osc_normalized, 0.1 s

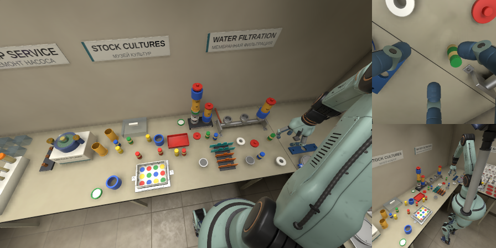R 315 -368 151, 1 0 -100, 98 17 1, 58, tips 0 -37 146, 32 19 147, -32 18 147. Base. Head -9 54. Camera 42 199 770, 58 -9 -81, -15 -99 0

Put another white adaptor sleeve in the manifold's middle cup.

[-0.096, -0.006, -0.114, 0.001, -0.001, -0.053, 0.18, 0.000, 0.000, 0.000, 0.000, 0.000, 0.000, 0.000, 0.000, 0.000, 0.000, 0.000, 0.000, 0.000, 0.000]
